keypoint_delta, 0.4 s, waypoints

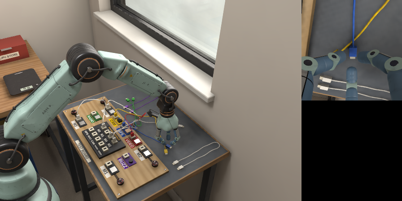R 78 892 871, 6 100 -4, 91 -4 42, 21, tips 0 -19 147, 15 9 146, -16 9 147. Base. Camera 934, 0 61 79, 100 0 0

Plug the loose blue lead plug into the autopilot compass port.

R500508499496500499504500503i500499499m500500500 B500500500
